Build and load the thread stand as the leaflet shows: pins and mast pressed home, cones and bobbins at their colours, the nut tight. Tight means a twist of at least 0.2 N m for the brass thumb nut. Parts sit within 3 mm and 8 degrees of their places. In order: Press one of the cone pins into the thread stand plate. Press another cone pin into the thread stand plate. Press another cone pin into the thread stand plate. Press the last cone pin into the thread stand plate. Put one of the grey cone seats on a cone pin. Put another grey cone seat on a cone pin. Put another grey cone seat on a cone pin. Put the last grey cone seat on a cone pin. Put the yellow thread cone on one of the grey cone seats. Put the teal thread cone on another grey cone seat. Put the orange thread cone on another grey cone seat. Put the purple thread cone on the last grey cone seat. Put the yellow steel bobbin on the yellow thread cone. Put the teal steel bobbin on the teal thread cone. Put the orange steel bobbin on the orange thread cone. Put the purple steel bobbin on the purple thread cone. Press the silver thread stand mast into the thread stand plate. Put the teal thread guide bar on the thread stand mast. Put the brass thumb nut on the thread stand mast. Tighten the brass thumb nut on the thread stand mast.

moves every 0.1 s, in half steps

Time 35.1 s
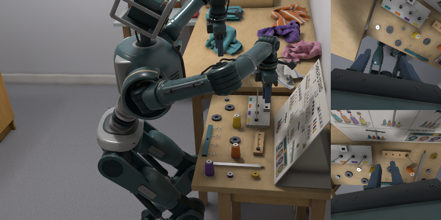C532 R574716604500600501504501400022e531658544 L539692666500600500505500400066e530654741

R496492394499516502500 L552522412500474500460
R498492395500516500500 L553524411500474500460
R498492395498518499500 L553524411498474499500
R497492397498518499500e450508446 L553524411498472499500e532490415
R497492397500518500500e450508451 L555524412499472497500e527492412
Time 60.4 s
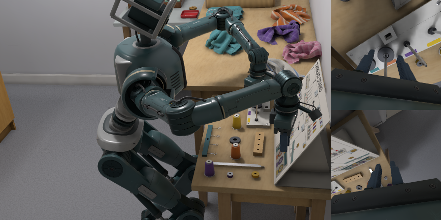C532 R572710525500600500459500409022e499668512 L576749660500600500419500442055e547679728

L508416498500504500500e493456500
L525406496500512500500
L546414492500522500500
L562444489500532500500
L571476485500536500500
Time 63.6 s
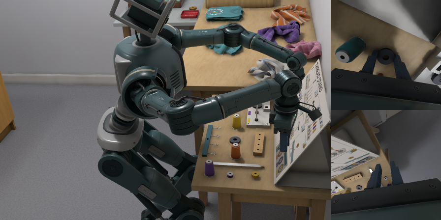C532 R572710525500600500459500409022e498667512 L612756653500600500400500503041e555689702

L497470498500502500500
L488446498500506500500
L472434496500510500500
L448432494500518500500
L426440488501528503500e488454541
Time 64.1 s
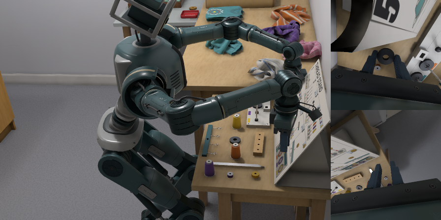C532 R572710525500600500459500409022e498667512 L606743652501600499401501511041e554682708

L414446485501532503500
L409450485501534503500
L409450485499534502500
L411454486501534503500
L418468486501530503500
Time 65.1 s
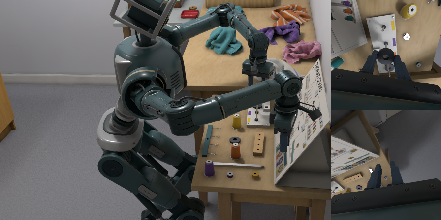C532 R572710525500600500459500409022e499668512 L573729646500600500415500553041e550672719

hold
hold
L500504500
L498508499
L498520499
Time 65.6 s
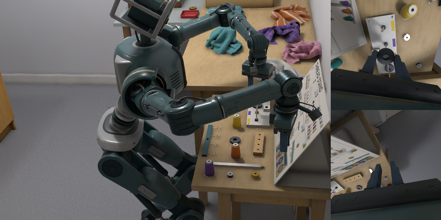C532 R572710525500600500459500409022e499668512 L572731646500600500415500553041e550672719

L500532500
L500544500
L500552500
L500554500
L498550499
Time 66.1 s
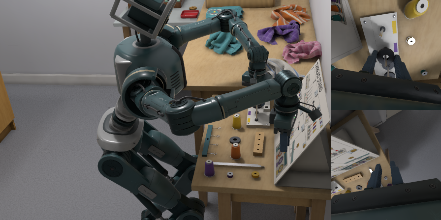C532 R572710525500600500459500409022e499668512 L572743646500600500415500553041e551679718

L498540499e503514495
L500528500
hold
L500504500
L500500500
hold
L500500500
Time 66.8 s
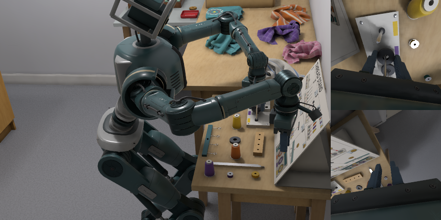C532 R572710525500600500459500409022e499668512 L572748646500600500415500552041e552681718

L502506501
L502512501
L502514501
L500512500
L500512500
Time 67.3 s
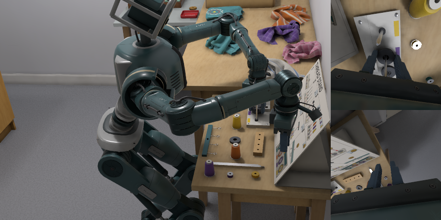C532 R572710525500600500459500409022e499668512 L573751646500600500415500552041e552682718

L500514500
L500510500
hold
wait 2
L500500500500502500515
hold
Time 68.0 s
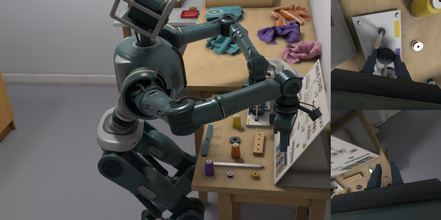C532 R572710525500600500459500409022e499668512 L573753646500600500415500553041e552683717

hold
hold
hold
hold
L500484500
L500466500
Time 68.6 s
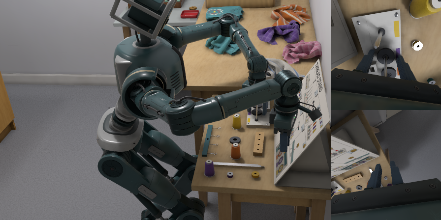C532 R572710525500600500459500409022e499668512 L573752646500600500415500553056e552683718

L499442497
L497424494500498500500e496458500
L488414481500496500500e497450485
L477414464500494500500
L464432442502490501500
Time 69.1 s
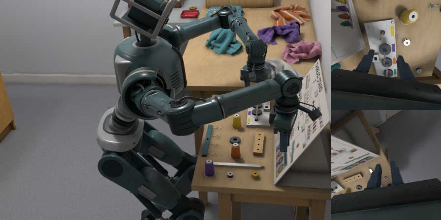C532 R572710525500600500459500409022e499668512 L570732642500600500414500551056e551673715

L452454427502486501500
L445478418500486500500
L443496414500486500500e505484422
L445510415500486500500e503490419
L447522419500486500500e501502422
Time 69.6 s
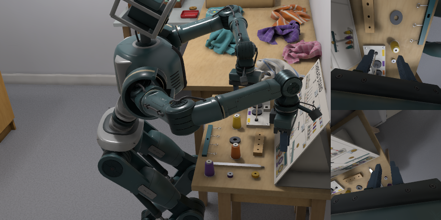C532 R572710525500600500459500409022e499667512 L556726621500600501408500540056e553668695

L452536431497486501500e498510430
L460550440497488501500
L470560455500492500500
R500500500 L478566469500496500500
L488568481
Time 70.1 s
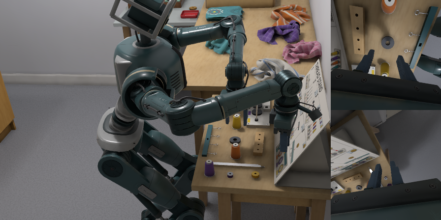C532 R572710525500600500459500409022e499668512 L546740606500600501405500531056e553673680

L492564491
L496550495
L498536499500498500500
L500518500
hold
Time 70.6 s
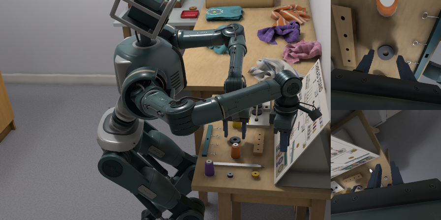C532 R572710525500600500459500409022e499668512 L545752605500600501405500530056e553680677

hold
hold
L500508500
L499518497
L499520497e499504497
L499516497498500499481
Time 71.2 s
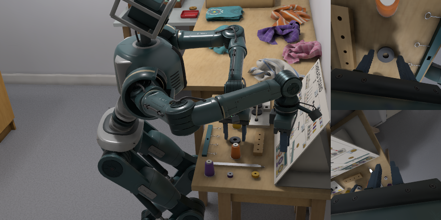C532 R572710525500600500459500409022e499668512 L545755604500600501405500530056e553681677

L499510497
L498506499
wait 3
L500502500500500500494
hold
hold
L500488500
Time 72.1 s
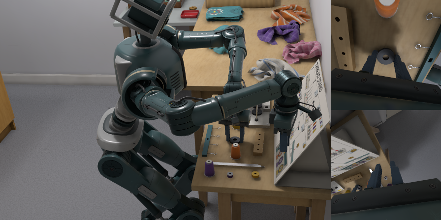C532 R572710525500600500459500409022e499668512 L545756604500600500405500530041e553682677

L501470503
L507448508500496500500
L514434515500488500500
L528430528500478500500
L537434540500472500500e501458547
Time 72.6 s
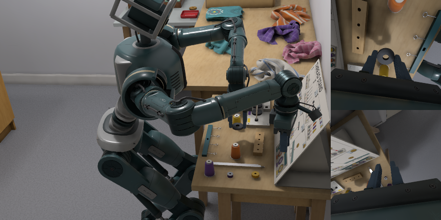C532 R572710525500600500459500409022e499668512 L548743608501600500402501522041e553675682

L542446547502468501500
L542458547502466501500
L542468547500466500500
L542470547500466500500
L542472547500466500500
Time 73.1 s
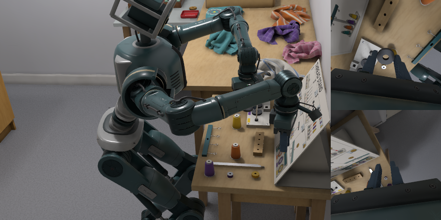C532 R572710525500600500459500409022e498668512 L560730622500600500401500488041e553669695

L541476544500468500500
L538482542500470500500
L535488539500472500500e494490531
L529504530500478500500e496496523
L520518521500486500500
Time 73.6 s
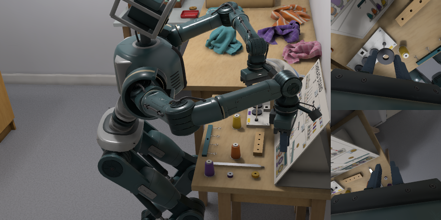C532 R572710525500600500459500409022e499668512 L569728632500600500407500464041e552667705

L507528511500492500500
L502530504
L500538500
L500548500
L498558499
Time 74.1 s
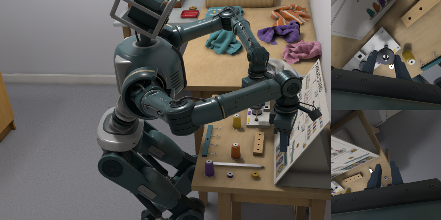C532 R572710525500600500459500409022e499668512 L570737633500600500408500462041e553672705

L498560499e506526494
L500552500e504518493
L500538500
L500518500
L500506500
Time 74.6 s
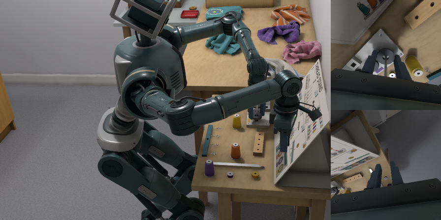C532 R572710525500600500459500409022e499668512 L570749632500600500408500462041e554677704

hold
hold
L500504500
L500510500502500501500
L500512500
L498512499
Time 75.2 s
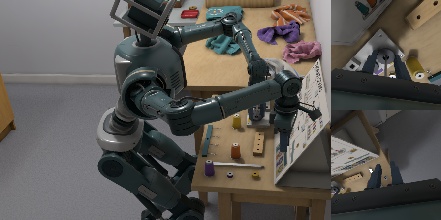C532 R572710525500600500459500409022e499668512 L570751632500600501408500462041e554678704

L498512499
L500514500
hold
hold
hold
L500502500500500500514
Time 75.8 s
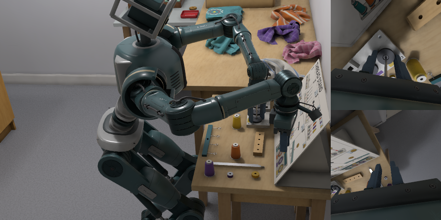C532 R572710525500600500459500409022e499668512 L570753632500600501408500462041e555679703

hold
hold
hold
hold
hold
L500486500500500500491
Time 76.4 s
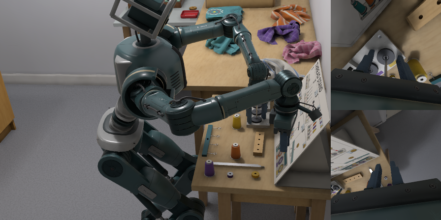C532 R572710525500600500459500409022e499668512 L570753632500600501408500462054e555679703

L500468500
L500446500
L498428499
L492414498e491454504
L479410497500496500500e488448500
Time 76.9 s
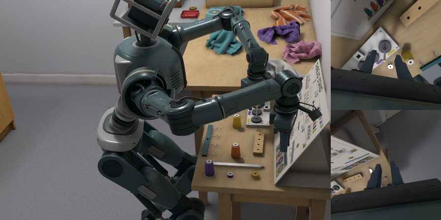C532 R572710525500600500459500409022e499668512 L569737632500600500408500462046e553671705

L456424493500492500500e487452502
L435448488500490500500
L427490486500490500500
L432530486499490502500
L452556491
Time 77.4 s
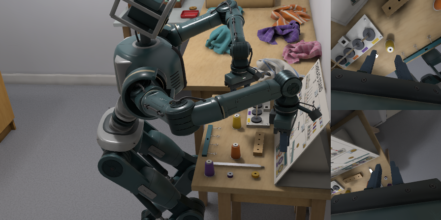C532 R572710525500600500459500409022e499668512 L552730629500600500411500454046e551664704

L472560496500496500500
L488548498500498500500
L496534500e503510495
L500518500
hold
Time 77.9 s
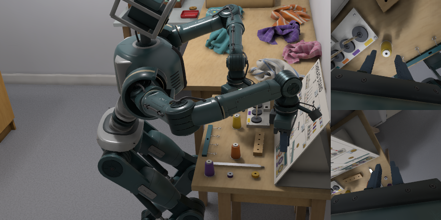C532 R572710525500600500459500409022e499668512 L550740628500600500412500453046e553669702

hold
hold
L500518500
L498536499
L498542499
L501536498500500500479
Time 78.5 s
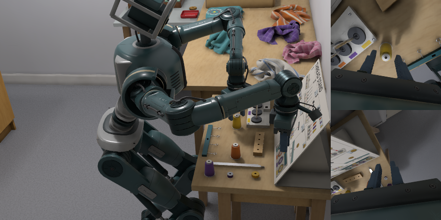C532 R572710525500600500459500409022e499668512 L550746628500600500412500453046e554672701

L501522498
L500510500
hold
hold
L500488500500500500492
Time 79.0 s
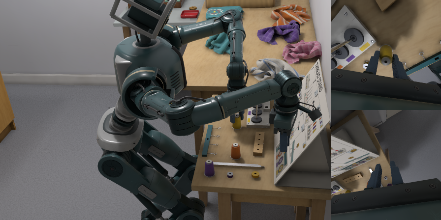C532 R572710525500600500459500409022e499668512 L550749628500600500412500453031e554674701

L500470500
L502446501
L508428502e490460510
L517416503e487454511
L529410505
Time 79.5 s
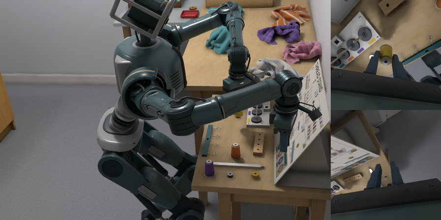C532 R572710525500600500459500409022e499668512 L552731629500600500412500453031e552666703

L550420510
L566436513
L573462514501500498500
L566486513
L543508509
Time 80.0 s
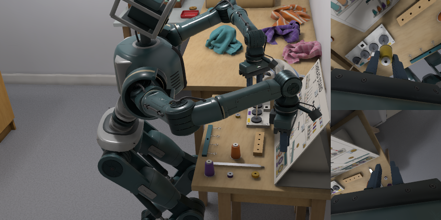C532 R572710525500600500459500409022e499668512 L568720632500600500412500453031e551663705

L520518505
L506514501
hold
hold
hold
L497504501
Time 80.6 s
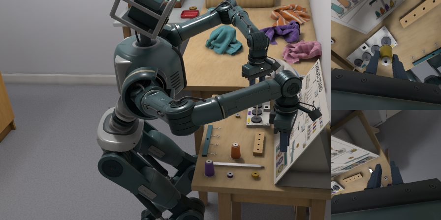C532 R572710525500600500459500409022e499668512 L570722632500600500412500453031e551664705

L497508501497500501500
L499516502
L500522500e502506501
L498530499e502506497
L498540499
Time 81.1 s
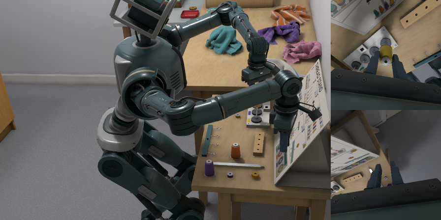C532 R572710525500600500459500409022e499668512 L569728632500600499412499453031e552666706

L498552499
L500558500
L500552500
L498540499
L498528499
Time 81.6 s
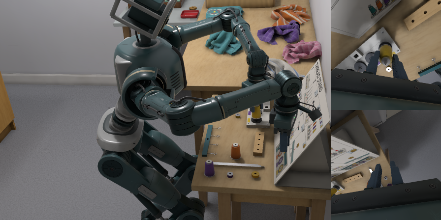C532 R572710525500600500459500409022e499668512 L570741632500600499412500453031e553673705

L497520501
L497512501
hold
hold
L498502499501502503516
hold
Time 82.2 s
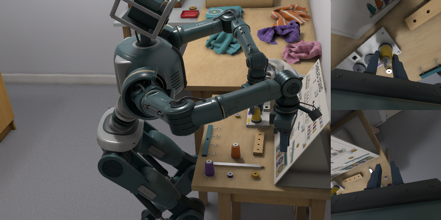C532 R572710525500600500459500409022e499668512 L569743632500600499412500453031e554674705

hold
hold
L502498501
hold
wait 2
L500484500e497484501
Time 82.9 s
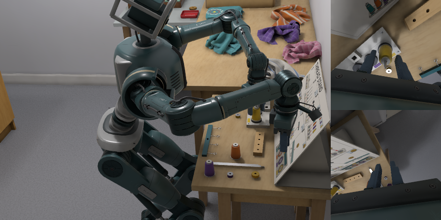C532 R572710525500600500459500409022e499668512 L569743632499600499412499453047e554675705

L502464501
L511438501498500499500
L522420506497500498500
L544416511495500497500
L566424517493498496500
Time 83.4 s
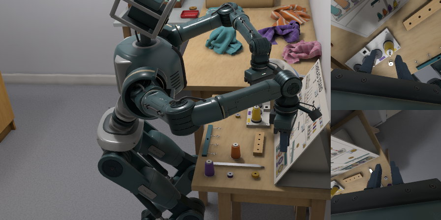C532 R572710525500600500459500409022e499668512 L574727634501600497411499454047e552667707

L588444523490498494500e493484512
L601464525489500491500
L606480528487500490500
L608488529486500492500
L609494530486498492500
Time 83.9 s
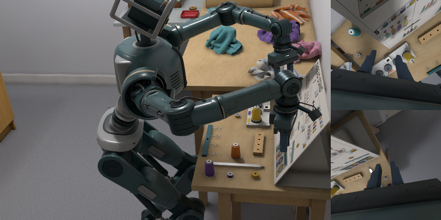C532 R572710525500600500459500409022e498668512 L600717641507599485412499453047e552668709

L607500526489498491500
L599514524489500491500e511522469
L589530521491500492500e509526464
L571550517492500493500
L551566511494500494500
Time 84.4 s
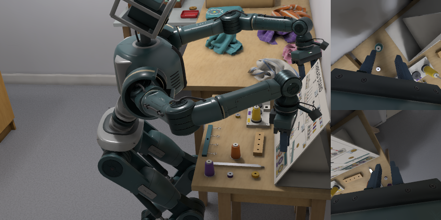C532 R572710525500600500459500409022e499668512 L625723648512596476412499452047e554676701

L531572506
L517570503
L507556500498498499500
L503538499
L500518500
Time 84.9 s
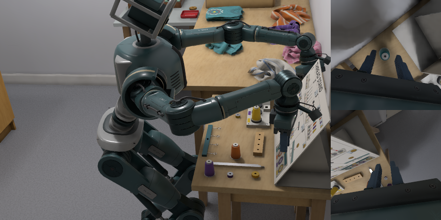C532 R572710525500600500459500409022e499668512 L629738649514596474412500452047e555685699

hold
hold
L500500500
L500504500
L497520501
L497536501
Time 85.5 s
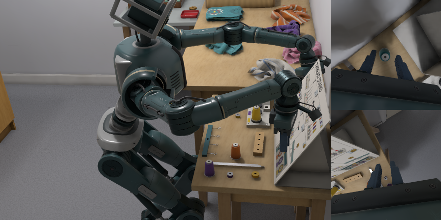C532 R572710525500600500459500409022e499668512 L629740649514595474413500452047e555686699

L499540502
L499536502500502500479
L497522501e498504503
L498510499
L500502500
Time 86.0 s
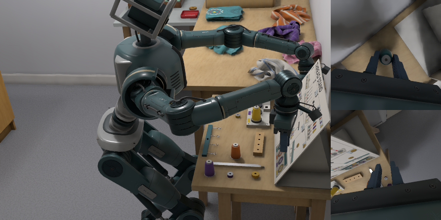C532 R572710525500600500459500409022e499668512 L629748649514595474412500452031e555689700

L500502500500500500492
hold
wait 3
L495490504
L487476506
L469462514
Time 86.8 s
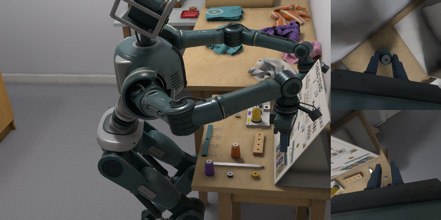C532 R572710525500600500459500409022e499668512 L628747649514596474412500452030e555688702

L448456523
L430454534
L421452538e469460595
L418452538499500502500e464460588
L415452539
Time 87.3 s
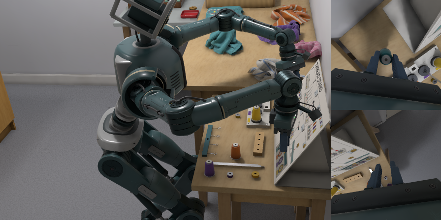C532 R572710525500600500459500409022e499668512 L610734658515595474412501452030e549679726

L415454539
L418454538
L421456538
L424460537
L427470535e455486550
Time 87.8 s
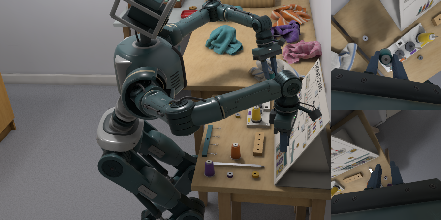C532 R572710525500600500459500409022e499668512 L589722668515595474412501452030e537674744

L437480531e460492542
L456498521e472500528
L476512509e484502516
L492510502e494502506
L497502501
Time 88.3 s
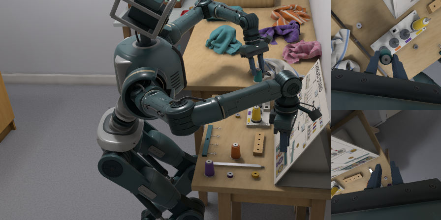C532 R572710525500600500459500409022e499668512 L578722673515596474412500452030e530673751

hold
hold
L502506501
L502510504498500499500
L502516504
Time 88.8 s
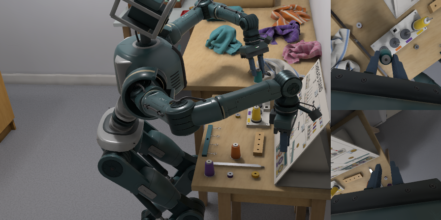C532 R572710525500600500459500409022e499668512 L579723673515595474412500452030e530674751

L500522500
L498530499
L498540499
L499552502
L499558502
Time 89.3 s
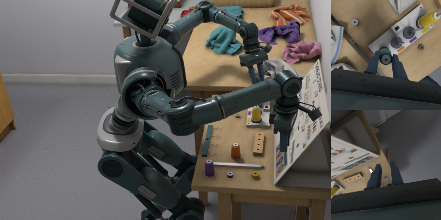C532 R572710525500600500459500409022e499668512 L579734673515595474412501452030e530678752

L500552500
L498540499
L498528499
L498520499
L498512499
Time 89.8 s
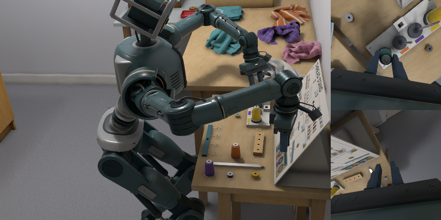C532 R572710525500600500459500409022e499668512 L579742673516595474412501452030e531682752

hold
hold
L498502499500500500516
hold
hold
hold
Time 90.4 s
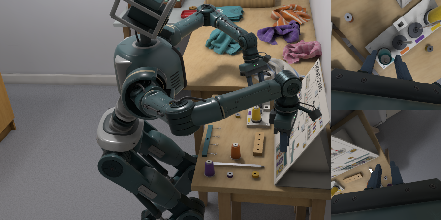C532 R572710525500600500459500409022e499668512 L578743673516595474412501452044e531682752

hold
hold
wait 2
R492504514500502500524 L500486500e498486499
R485510531500506500500e489498496 L501468503
R474520550500510500500 L502444508502500501500
